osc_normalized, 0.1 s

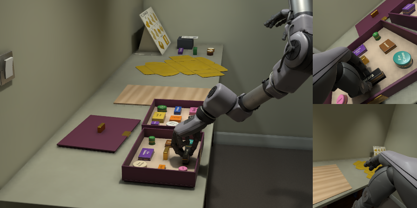R 431 -227 333, 38 42 -82, 92 -14 36, 96, tips 15 -12 123, 26 105 124, 5 106 125, -16 106 122, -40 102 103. L 191 469 46, 0 0 -100, -74 -68 1, 12, tips 15 -33 124, 22 -60 125, 5 -60 125, -12 -42 56, -28 -40 51. Base. Camera -813 1324 676, 76 -56 -33, -59 -81 0

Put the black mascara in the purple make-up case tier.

[0.000, 0.000, 0.000, 0.000, 0.000, 0.000, -1.00, 0.000, 0.000, 0.000, 0.000, 0.000, 0.000, 0.000, 0.000, 0.000, 0.000, 0.000, 0.000, 0.000, 0.000, 0.000, -0.007, -0.001, -0.008, 0.003, -0.020, 0.000, 1.00, 0.000, 0.000, 0.000, 0.000, 0.000, 0.000, 0.000, 0.000, 0.000, 0.000, 0.000, 0.000, 0.000, 0.000, 0.000, 0.000, 0.000, 0.000]
